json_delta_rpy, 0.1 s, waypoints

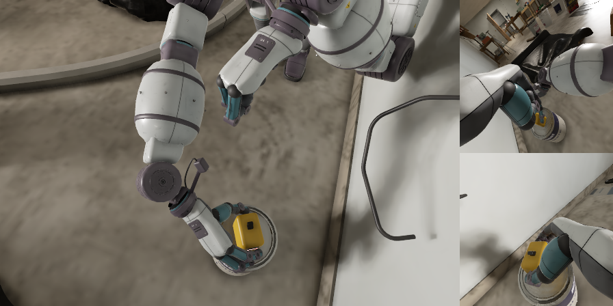R 936 112 256, -43 66 -62, 84 54 -2, 84, tips 21 5 153, 29 109 155, 5 110 155. L 790 0 482, 14 4 -99, -93 36 -11, 0, tips 30 -54 100, 26 -60 154, 8 -55 93. Camera 1100 56 885, -49 -9 -87, -35 93 10

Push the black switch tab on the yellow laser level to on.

{"right": {"position": {"x": 0.7, "y": -1.8, "z": 2.0}, "grip": 0.75, "thumb": {"thumb_x": 0.4, "thumb_y": -2.8, "thumb_z": 0.0}, "index": {"index_x": 1.0, "index_y": 3.7, "index_z": 0.0}, "middle": {"middle_x": 0.0, "middle_y": 3.5, "middle_z": 0.0}}, "left": {"position": {"x": -0.2, "y": 0.2, "z": 0.2}, "thumb": {"thumb_x": 0.2, "thumb_y": -0.5, "thumb_z": 0.4}, "index": {"index_x": -0.2, "index_y": 0.1, "index_z": 0.3}, "middle": {"middle_x": 0.0, "middle_y": 0.0, "middle_z": -0.1}}}
